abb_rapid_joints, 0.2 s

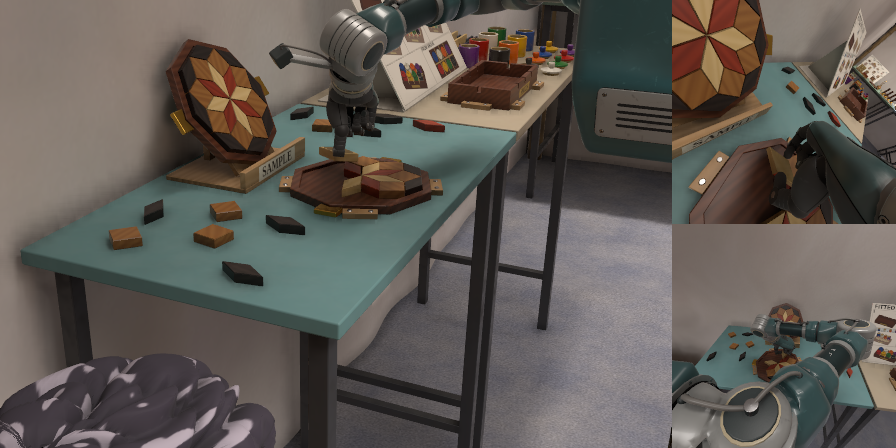R joints 84 41 -99 114 57 -109 140, 494 -169 42, 2 1 -100, 37 -93 0, 12, tips 18 27 107, 18 64 108, 7 45 63, -10 42 56, -22 41 51. Torso joints 646. Base. Camera -24 1041 479, 37 -85 -39, -92 -40 1
MoveAbsJ [84.0,41.2,-98.6,113.7,56.5,-108.7,140.3], vmax, fine, tool0;
g_MoveTo 12.0;
Set_thumb [17.9,27.3,107.2];
Set_index [17.5,63.9,108.3];
Set_middle [6.6,44.7,63.1];
Set_ring [-10.4,42.1,56.4];
Set_little [-21.7,41.0,51.1];
Set_torso [645.8];
Set_base [0.0,0.0,0.0];

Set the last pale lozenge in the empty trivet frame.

MoveAbsJ [86.7,37.3,-102.4,114.1,60.1,-108.4,146.2], vmax, fine, tool0;
g_MoveTo 0.0;
Set_thumb [17.5,31.6,104.6];
Set_index [18.6,56.7,105.2];
Set_middle [6.6,44.8,63.1];
Set_ring [-10.6,42.3,56.3];
Set_little [-21.3,41.0,51.0];
Set_torso [644.8];
Set_base [0.0,0.1,0.0];
